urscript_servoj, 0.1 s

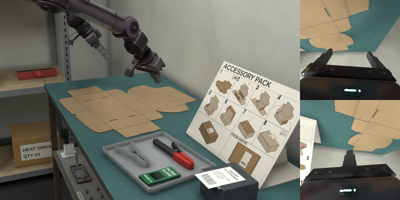R joints 85 33 -114 64 -25 7 93, 715 -163 180, 50 36 -79, -58 81 0, 0. L joints 62 63 -84 100 -35 -31 105, 591 279 181, 61 -4 -79, 7 100 0, 110. Torso joints 882. Base. Camera 268 -1602 660, 26 90 -35, 96 -27 1
servoj([1.4766, 0.5672, -1.9935, 1.1143, -0.4351, 0.1160, 1.6273]) # right
rq_move(255) # right
servoj([1.0798, 1.0999, -1.4691, 1.7540, -0.6036, -0.5389, 1.8239]) # left
rq_move(0) # left
set_torso([0.882])
set_base([0.000, 0.000, 0.0000])

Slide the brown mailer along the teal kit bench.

servoj([1.4771, 0.5748, -1.9825, 1.1237, -0.4428, 0.1102, 1.6217]) # right
servoj([1.0667, 1.1016, -1.4472, 1.7574, -0.6129, -0.5426, 1.8213]) # left
set_torso([0.863])
set_base([0.000, 0.000, -0.0001])
